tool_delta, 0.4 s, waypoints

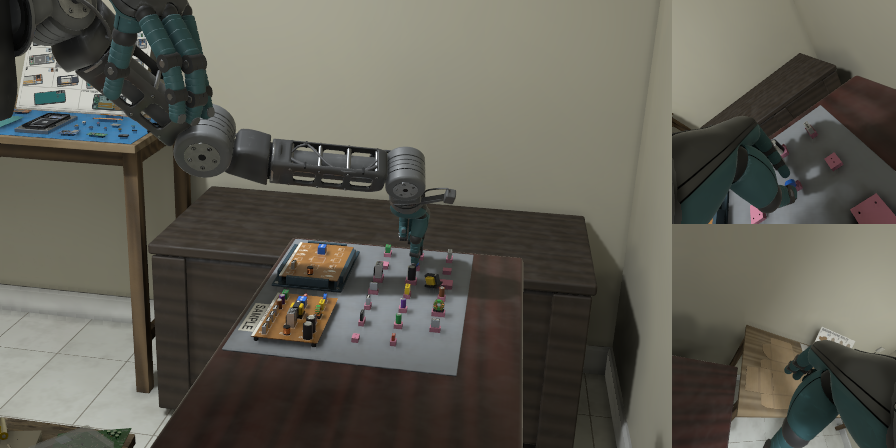R -159 175 814, 0 100 0, 78 0 -62, 96, tips 15 -12 123, 21 106 124, 4 106 125, -13 107 122. L 169 657 1650, 0 100 0, -20 0 -98, 4, tips 15 -33 124, 16 -61 126, 6 -44 74, -10 -40 66. Base. Camera 682, 1 34 94, 100 -2 0

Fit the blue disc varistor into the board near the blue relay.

R500500500t500500500 L499500506500500500496t500494500i501508500r500500500 B500500500
